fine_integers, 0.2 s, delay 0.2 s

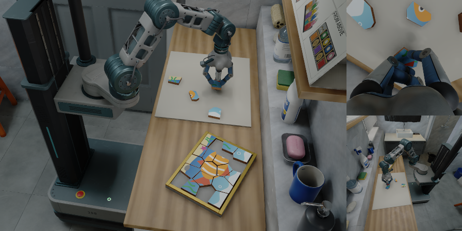R 540 141 71, 0 0 -100, -7 100 0, 0, tips 0 22 127, 23 0 160, 0 -18 94, -23 0 160. Base. Camera 537 -1071 1047, -11 70 -71, 99 17 2
54044,14138,7069,-1034,31358,12,0,0,2249,12696,2299,0,15970,0,-1808,9422,-2257,0,15983,0,0,0

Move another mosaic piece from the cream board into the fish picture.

54271,1666,7141,395,31426,63,0,0,2828,12063,903,0,15372,0,-2293,9349,-871,0,15367,1,1,-2
